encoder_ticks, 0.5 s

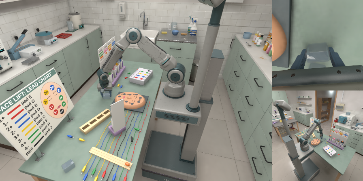R joints 3 47 19 101 -41 39 113, 586 62 26, 6 -17 -98, 94 34 0, 56. Torso joints 565. Base. Camera 61 1022 831, 22 -78 -58, -96 -27 -1
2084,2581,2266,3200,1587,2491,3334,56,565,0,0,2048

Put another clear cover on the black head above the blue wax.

2169,2465,2317,3252,1630,2533,3191,46,565,0,0,2048
